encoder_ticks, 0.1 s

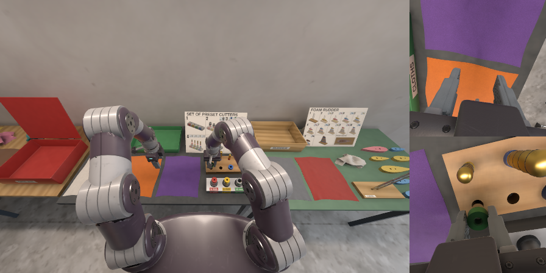R joints -20 43 26 83 -1 28 21, 466 -41 83, 1 0 -100, 0 -100 0, 31. L joints 11 23 27 99 1 31 -102, 431 259 168, 0 -1 -100, -100 1 0, 52. Torso joints 783. Base. Head 0 48. Camera 22 1 838, 67 0 -74, 0 -100 0
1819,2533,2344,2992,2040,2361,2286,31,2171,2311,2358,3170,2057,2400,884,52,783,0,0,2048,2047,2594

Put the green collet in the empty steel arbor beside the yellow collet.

1821,2492,2336,3016,2041,2390,2283,0,2171,2311,2358,3170,2057,2400,884,52,783,0,0,2048,2048,2594
